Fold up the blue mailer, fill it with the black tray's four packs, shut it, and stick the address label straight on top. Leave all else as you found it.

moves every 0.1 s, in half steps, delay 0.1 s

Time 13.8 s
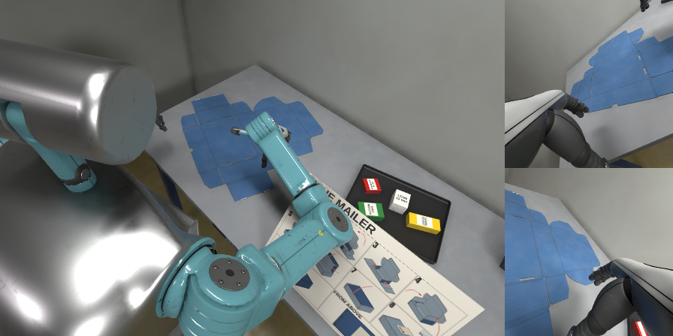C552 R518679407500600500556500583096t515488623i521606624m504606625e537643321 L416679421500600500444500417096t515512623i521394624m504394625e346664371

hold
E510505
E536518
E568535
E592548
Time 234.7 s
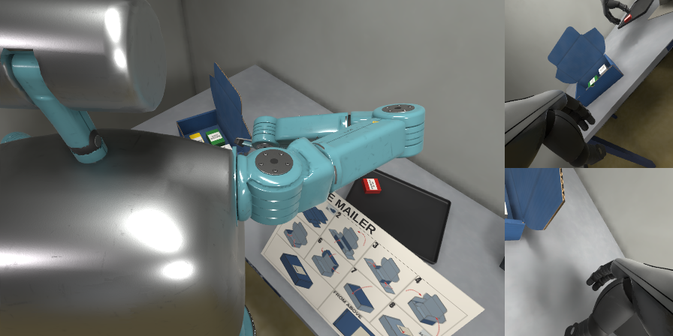C552 R525679384502596474563519575074t515503624i521591625m504592625e572603353 L389675390501598519426514435036t515479624i521427626m504428625e340654306

R609504525514532493500
R607504525512532493500
R609502523512532493500
R609502521510534496500
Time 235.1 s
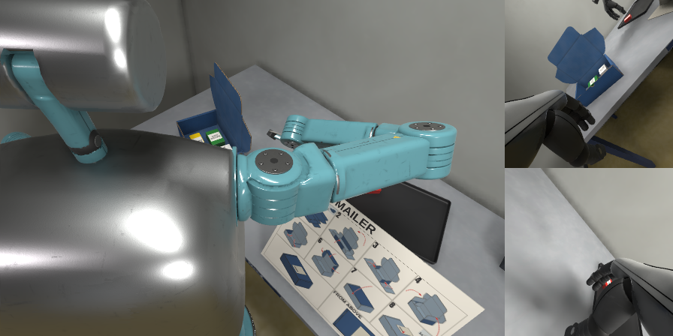C552 R548680390501598482580510559074t515503624i521591625m504592625e578601339 L389675390501598519426513435036t515479624i521427626m504428625e340654306

R609500519510534496500
R609498517508534494500
R611496511506536494500
R610496507506538496500
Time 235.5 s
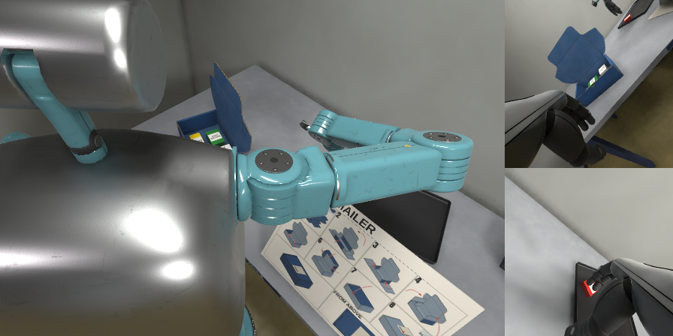C552 R571680394501599488592504538074t515503624i521591625m504592625e580600333 L389675390501598519426513435036t515479624i521427626m504428625e340654306

R610500499502538496500
R606508495500536496500
R588538496500530496500e493504528
R564560497500524498500
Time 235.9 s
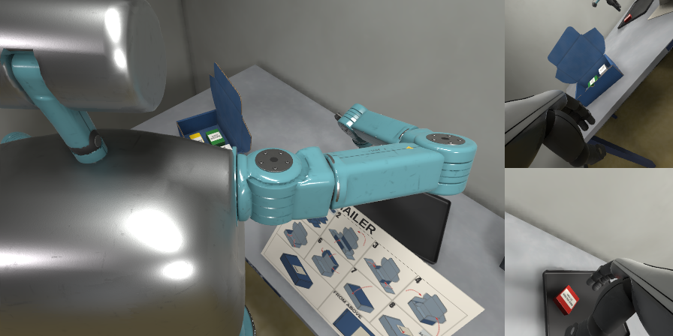C552 R594681394500599490599501511074t515503624i521591625m504592625e580600332 L389675390501598519426513435036t515479624i521427626m504428625e340654306

R534544498500514498500
R512520497
hold
hold
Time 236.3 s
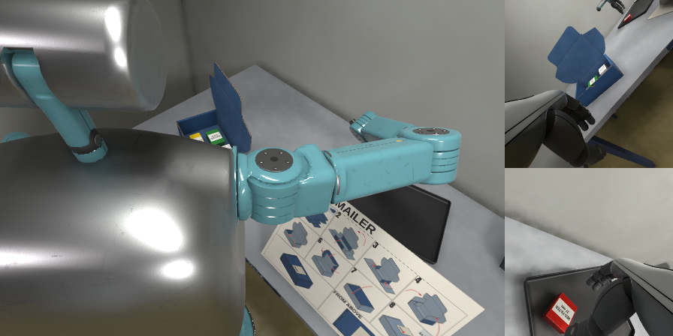C552 R603689394499599489600501499074t515503624i521591625m504592625e578601337 L389675390501598519426513435036t515479624i521427626m504428625e340654306

hold
hold
R498542500500498500500
R498580500500496500500t500503500i500496500m500497500
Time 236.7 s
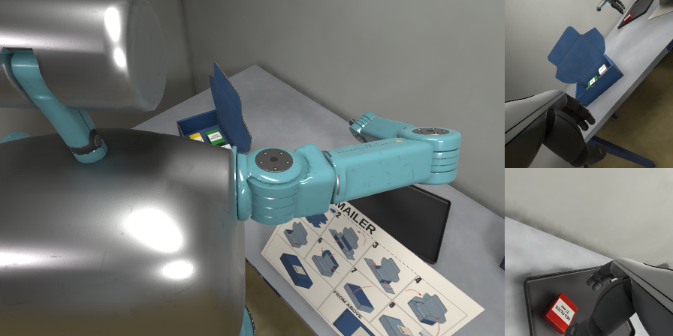C552 R603690394500599490600500500074t515503624i521591625m504592625e578601337 L389675390501598519426513435036t515479624i521427626m504428625e340654306

R498582500t500505500i500494500m500495500
R498556500t500505500m500495500
R498528500t500503500m500499500
Rt500508500i500494500m500498500
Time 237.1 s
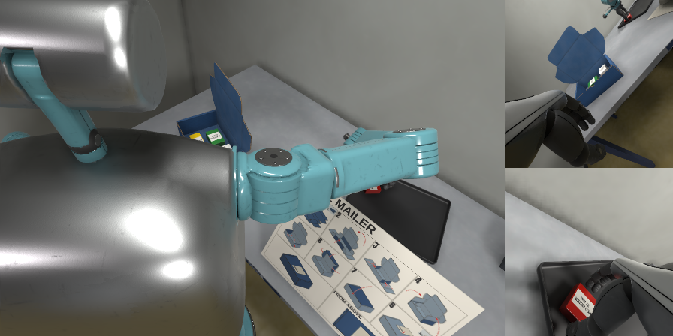C552 R602705394500599489600500502064t515507624i521586625m504587625e575607344 L389675390501598519426513434036t515479624i521427626m504428625e340654306

Rt500501500i500499500
Rt500502500i500497500m500497500
Rt500504500i500495500m500495500
Rm500495500
Ri500495500m500495500
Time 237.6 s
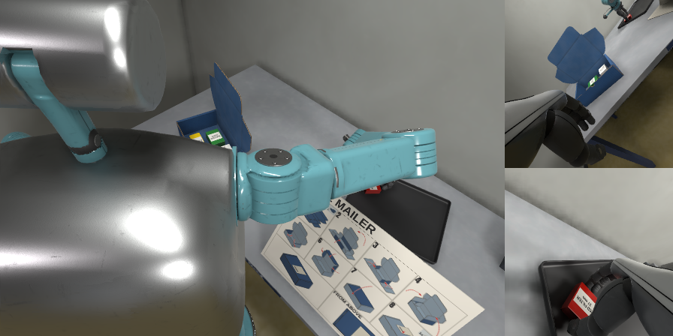C552 R602705394500599490600500502057t515511624i521582625m504584625e575608344 L389675390501598519426513435036t515479624i521427626m504428625e340654306

Rt500504500i500495500m500495500
Rt500504500i500495500m500495500
Rt500499500i500501500m500495500
Rm500495500
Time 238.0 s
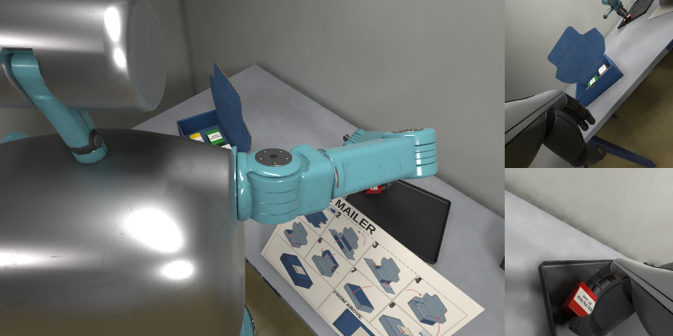C552 R602705394500599490600500502048t515515624i521577625m504578625e575608344 L389675390501598519426513435036t515479624i521427626m504428625e340654306

Rt500504500i500497500m500499500
Rt500513498i500492499m500498499
Rt501520497i500488498m500497498
Rt501520497i500488498m500495498
